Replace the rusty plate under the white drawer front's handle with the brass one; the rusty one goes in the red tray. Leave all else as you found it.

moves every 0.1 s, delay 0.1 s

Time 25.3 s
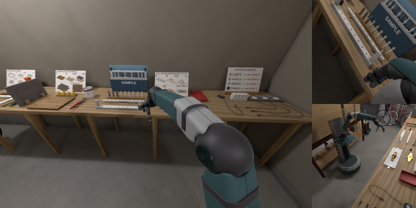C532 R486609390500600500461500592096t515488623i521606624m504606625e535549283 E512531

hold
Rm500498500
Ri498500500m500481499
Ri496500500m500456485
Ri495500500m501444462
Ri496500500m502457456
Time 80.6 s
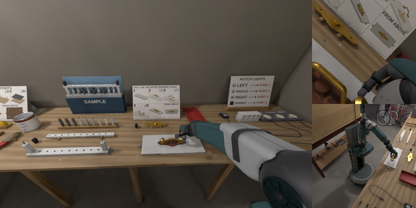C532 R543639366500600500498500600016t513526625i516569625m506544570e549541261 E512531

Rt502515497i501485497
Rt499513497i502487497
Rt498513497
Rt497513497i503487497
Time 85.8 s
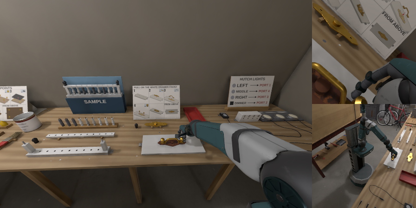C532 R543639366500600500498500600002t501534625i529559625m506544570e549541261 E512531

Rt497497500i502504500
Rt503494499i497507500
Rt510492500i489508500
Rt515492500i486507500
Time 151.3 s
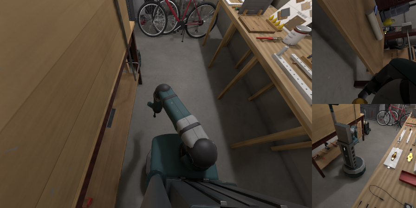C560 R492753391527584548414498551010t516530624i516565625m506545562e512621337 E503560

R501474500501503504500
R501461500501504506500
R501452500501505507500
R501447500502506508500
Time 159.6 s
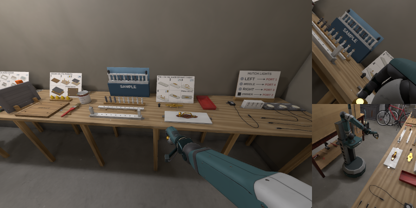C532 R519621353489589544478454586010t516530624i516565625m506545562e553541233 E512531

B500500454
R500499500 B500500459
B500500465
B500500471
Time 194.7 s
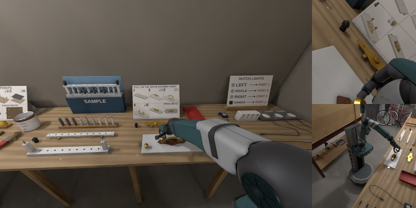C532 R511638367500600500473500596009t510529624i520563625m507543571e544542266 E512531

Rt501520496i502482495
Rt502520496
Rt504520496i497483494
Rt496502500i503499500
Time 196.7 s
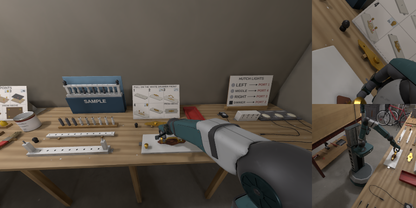C532 R511638366500600500473500596009t510529624i520563625m507543571e544542266 E512531

Rt501520496i501482494
Rt503520496i498482494
Rt507515498i498486496
Rt504509500i499492498
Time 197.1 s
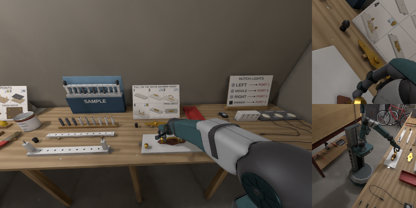C532 R511638366500600500473500596002t503534624i527559625m507543571e544542266 E512531

Rt498501500i502500499
Rt495498500i504503500
Rt498496500i501505500
Rt505493499i495508500
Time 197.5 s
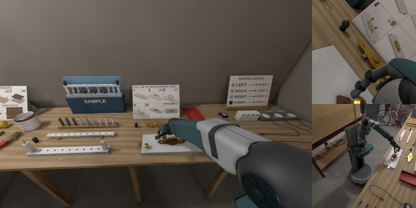C532 R511638366500600500473500596005t499532624i531561625m507543571e544542266 E512531

Rt512492500i488508500
Rt515493500i486506500
Rt499501500i502499500
Rt500501500i500500501m500500502
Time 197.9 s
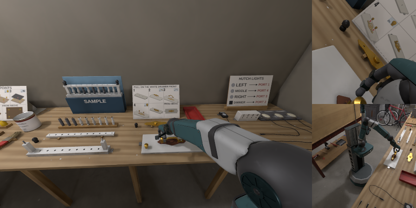C532 R511638366500600500473500596016t512525624i519569625m507543571e544542266 E512531

Rt503499500i497501500m499500503
Rt507503500i491503500
Rt505507500i494498500
Rt502506500
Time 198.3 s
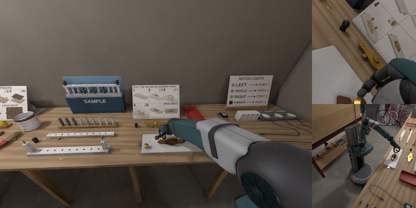C532 R511638366500600500473500596015t514527625i516569625m506543574e544542266 E512531

Rt501500500i499495500
Ri500494500
Ri500494499
Rt501507499i500496499
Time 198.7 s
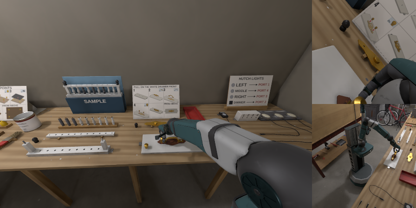C532 R511638366500600500473500596013t514527625i515565626m506543574e544542266 E512531

Rt501512497i501494498m500500498
Rt502516496i502491497m500500497
Rt502514496i502490497
Rm500500497
Rt501512497m500500497
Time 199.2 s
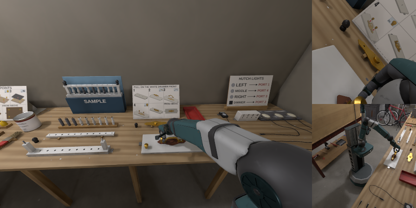C532 R511638366500600500473500596010t515529624i516565625m506543571e544542266 E512531

Rm500500497
hold
Rm500500497
hold
hold
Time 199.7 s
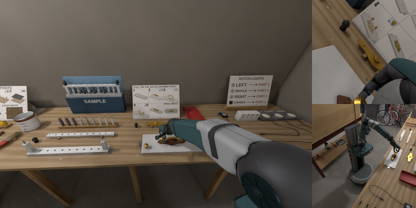C532 R511638366500600500473500596010t514529625i516565625m506544566e544542266 E512531

Rm500500497
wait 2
Rm500501499
hold
R500500500
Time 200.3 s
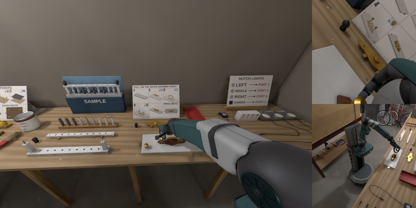C532 R511638366500600500473500596011t514529625i516565625m506544564e544542266 E512531

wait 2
Rt501508498i501492498m500500501
Rt500498500i500502500m500500502
Rt500495500i500505500m500500503
hold
Rt501497500i499503500m500500503
hold
Rt502500500
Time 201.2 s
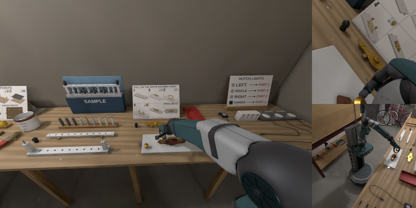C532 R511638366500600500473500596018t515524625i515570625m506544567e544542266 E512531

Rt501504500i500496500m500500501
Rt501510499i501490499m500500501
Rt501515497i502485497m500500502
Rt498514497i502486497
Rt497513497
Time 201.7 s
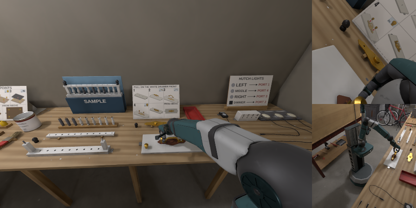C532 R511638366500600500473500596011t516529624i515565625m506544569e544542266 E512531

Rt497513497i503487497
Rt496514497i504487496
Rt496515497i505486496
Rt496516497i504486496
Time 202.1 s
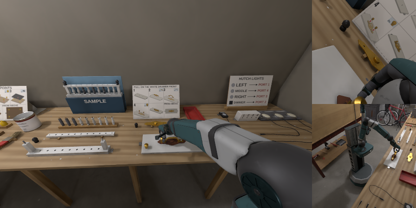C532 R511638366500600500473500596010t512529625i519564626m506544569e544542266 E512531

Rt497517497i503485496
Rt499517497i502485496
Rt500517498i500485496
Rt495504500i503497500
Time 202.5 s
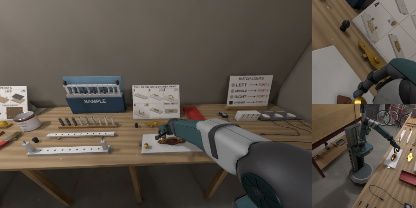C532 R511638366500600500473500596005t504533625i527560626m506544569e544542266 E512531

Rt495501500i504500500m500500501
Rt495499499i504502499
Rt499497499i501504499
Rt505493500i494508500
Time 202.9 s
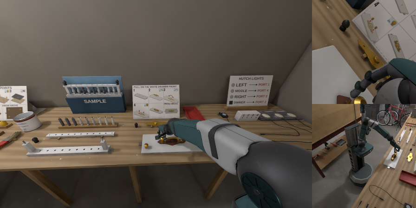C532 R511638366500600500473500596003t498534625i531560625m506544570e544542266 E512531

Rt513491500i488509500
Rt516493500i485507500
Rt512498499i489501500
Rt507506498i495493499
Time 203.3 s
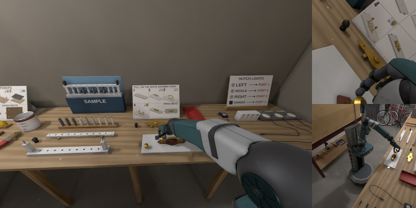C532 R511638366500600500473500596016t512526625i518569625m506544570e544542266 E512531

Rt503512498i500487498
Rt501514497i501485497
Rt498513498i502487497
Rt497513497
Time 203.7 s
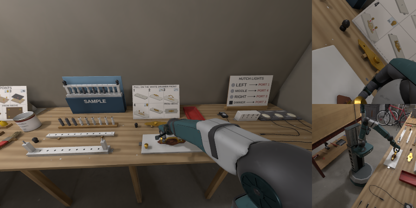C532 R511638366500600500473500596011t515529624i515565625m506544570e544542266 E512531

Rt497513497i504487496
Rt497514497i505487496
Rt496515497i505486496
Rt497516497i504485496
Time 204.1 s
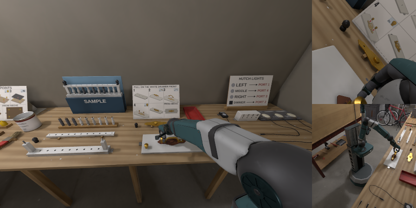C532 R511638366500600500473500596010t511529625i520564625m506544570e544542266 E512531

Rt498517498i503485497
Rt500517498i501485496
Ri499486496
Rt496502500i503499500
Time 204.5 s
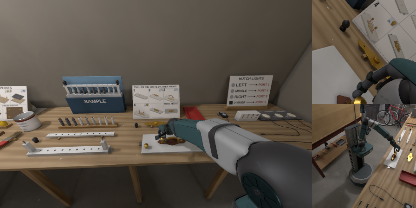C532 R511638366500600500473500596003t503534625i528559626m506544570e544542266 E512531

Rt495499500i505502500
Rt497497500i503503500
Rt503494500i498506500
Rt510492500i489508500
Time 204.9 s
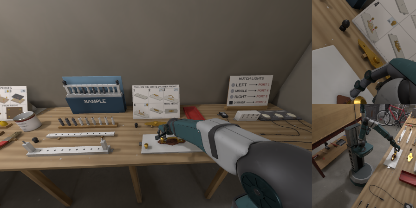C532 R511638366500600500473500596004t498533625i532561626m506544570e544542266 E512531

Rt515492500i484508500
Rt514495499i487504499
Rt509502499i493497499
Rt504510498i499489498
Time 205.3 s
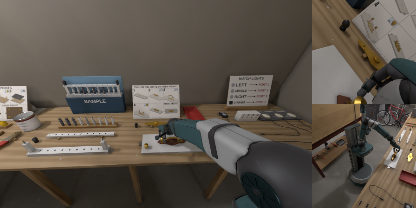C532 R511638366500600500473500596016t514526625i516569625m506544570e544542266 E512531

Rt501514497i501486497
Rt498513497i502487497
hold
Rt497513497i503487497
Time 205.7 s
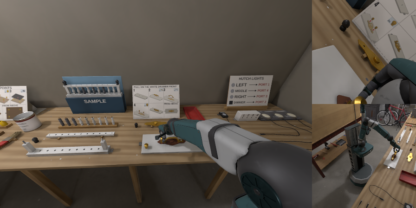C532 R511638366500600500473500596011t514529624i516565625m506544570e544542266 E512531

Rt497514497i504487497
Rt496515497i505486496
Rt496516497i504486496
Rt497517497i503485496
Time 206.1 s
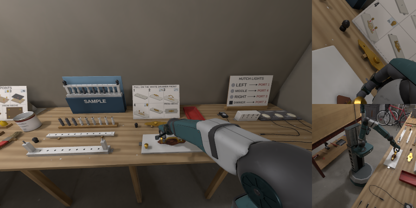C532 R511638366500600500473500596009t509530625i521563626m506544570e544542266 E512531

Rt499517498
Rt501517498i500485496
Rt496504500i504497500
Rt495501500i505500500
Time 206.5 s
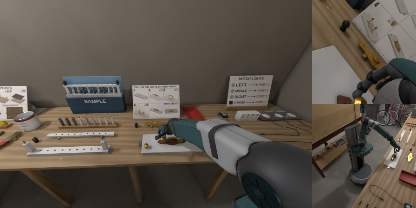C532 R511638366500600500473500596003t502534625i527559625m506544570e544542266 E512531

Rt495499500i504502500
Rt500496500i500505500
Rt508493500i493508500
Rt514492500i486509500
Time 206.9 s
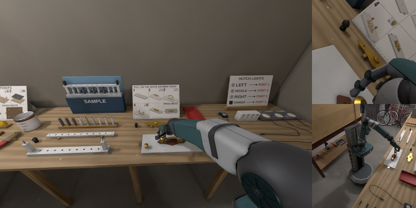C532 R511638366500600500473500596006t499532625i531562626m506544570e544542266 E512531

Rt516493499i485506500
Rt511499499i490500500
Rt506507498i497492498
Rt502513497i501486497
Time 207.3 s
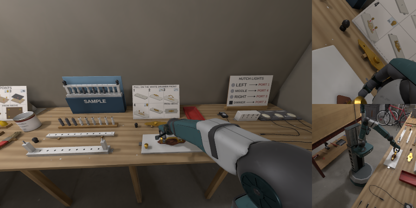C532 R511638366500600500473500596015t515526624i515568626m506544570e544542266 E512531

Rt498514497i502486497
hold
Rt497513498i502487497
Rt497513497i504487496
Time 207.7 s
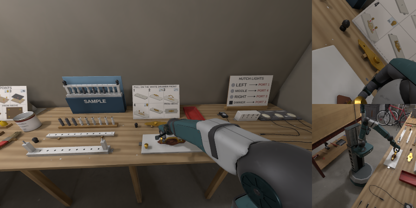C532 R511638366500600500473500596010t514529624i516565626m506544570e544542266 E512531

Rt496514497
Rt496516497i505486496
Rt497516497i504486496
Rt498517497i503485496
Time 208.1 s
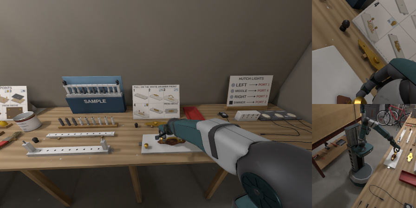C532 R511638366500600500473500596009t508530625i522563626m506544570e544542266 E512531

Rt500517497i500485496
Rt496504500i503497500
Rt495501500i503500500
Rt495499500i505502500
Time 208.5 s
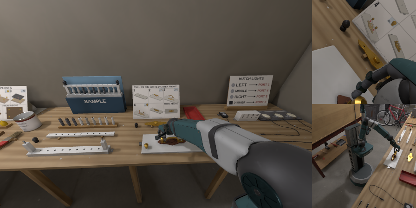C532 R511638366500600500473500596003t501533625i529560626m506544570e544542266 E512531

Rt497498500i502503500
Rt504494500i496506500
Rt512492500i489508500
Rt517493500i485507500
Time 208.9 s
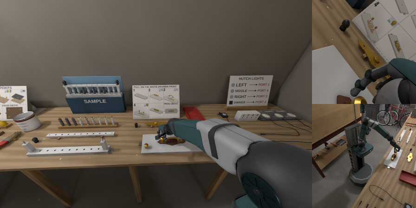C532 R511638366500600500473500596008t500531625i529564626m506544570e544542266 E512531

Rt513496499i488503500
Rt508504499i494495499
Rt503511498i499488498
Rt501515497i501485497
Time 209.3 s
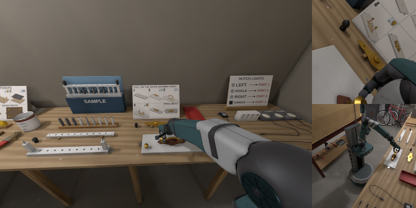C532 R511638366500600500473500596013t515527624i515566625m506544570e544542266 E512531

Rt498513497i502487497
Rt497513497
Rt497513497i504487496
Rt496514497i504487496
